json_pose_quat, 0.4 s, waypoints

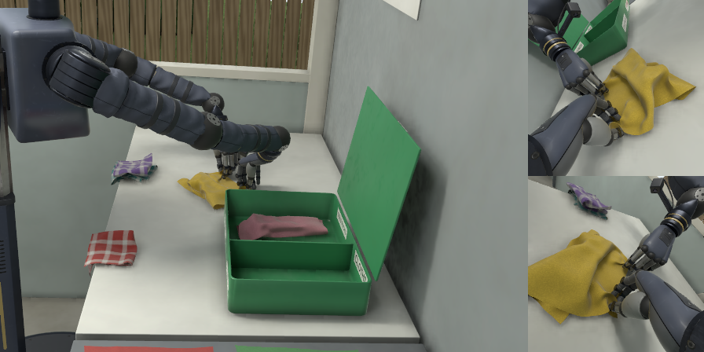R 618 -28 16, 0 0 -100, -13 99 0, 6, tips 15 43 125, 21 68 126, 4 60 126, -12 48 122, -27 49 109. L 603 114 16, 0 0 -100, -6 100 0, 7, tips 14 -41 125, 21 -70 126, 4 -56 125, -13 -47 122, -27 -49 109. Base. Camera -294 -1586 832, 49 78 -39, 86 -50 8
{"right": {"position": [0.618, -0.028, 0.016], "rotation": [0.002, -0.066, 0.998, -0.001], "gripper": 0.006, "thumb": [0.015, 0.043, 0.125], "index": [0.021, 0.068, 0.126], "middle": [0.004, 0.060, 0.126], "ring": [-0.012, 0.048, 0.122], "little": [-0.027, 0.049, 0.109]}, "left": {"position": [0.603, 0.114, 0.016], "rotation": [0.002, -0.031, 1.000, 0.002], "gripper": 0.007, "thumb": [0.014, -0.041, 0.125], "index": [0.021, -0.070, 0.126], "middle": [0.004, -0.056, 0.125], "ring": [-0.013, -0.047, 0.122], "little": [-0.027, -0.049, 0.109]}, "base": [0.000, 0.000, 0.000]}

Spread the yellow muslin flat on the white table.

{"right": {"position": [0.618, -0.028, 0.013], "rotation": [0.000, -0.066, 0.998, -0.001], "gripper": 0.000, "thumb": [0.016, 0.054, 0.121], "index": [0.021, 0.060, 0.125], "middle": [0.004, 0.055, 0.125], "ring": [-0.013, 0.055, 0.122], "little": [-0.027, 0.057, 0.109]}, "left": {"position": [0.604, 0.115, 0.013], "rotation": [0.002, -0.031, 1.000, 0.004], "gripper": 0.000, "thumb": [0.015, -0.047, 0.123], "index": [0.021, -0.066, 0.125], "middle": [0.004, -0.054, 0.124], "ring": [-0.013, -0.056, 0.122], "little": [-0.027, -0.058, 0.109]}}
